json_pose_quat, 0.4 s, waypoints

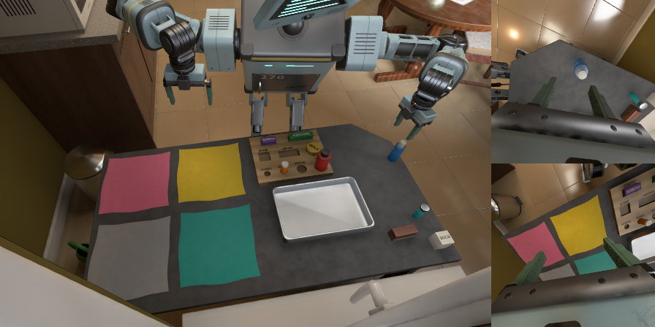R 371 -319 312, 0 0 -100, 0 100 0, 110. L 338 424 158, 1 -1 -100, 93 36 0, 61. Base. Camera 1051 -111 925, -58 -3 -81, -4 100 -1
{"right": {"position": [0.371, -0.319, 0.312], "rotation": [0.001, 0.000, -1.000, 0.000], "gripper": 0.110}, "left": {"position": [0.338, 0.424, 0.158], "rotation": [0.006, 0.565, 0.825, -0.002], "gripper": 0.061}, "base": [0.000, 0.000, 0.000]}

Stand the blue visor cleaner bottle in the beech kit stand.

{"right": {"position": [0.369, -0.319, 0.312]}, "left": {"position": [0.336, 0.423, 0.159], "rotation": [0.006, 0.565, 0.825, -0.001]}, "base": [0.017, 0.013, 0.000]}
